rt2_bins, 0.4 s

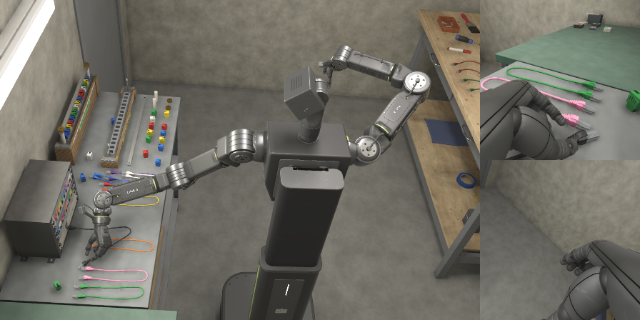R 545 -159 353, 0 0 -100, 100 0 0, 81, tips 13 -10 103, 18 89 104, 3 90 105, -11 90 102, -24 88 86. L -138 727 30, -46 51 -73, 74 67 0, 11, tips 13 -23 105, 13 -56 106, 5 -37 62, -8 -34 55, -18 -32 49. Base. Camera -1159 343 1588, 70 -7 -71, -2 -100 8

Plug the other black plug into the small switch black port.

0 128 128 128 128 128 128 0 128 128 128 128 128 128 128 128 128 128 128 128 128 128 128 120 137 118 128 128 128 220 128 128 128 128 128 128 128 128 128 128 128 128 128 128 128 128 128 128
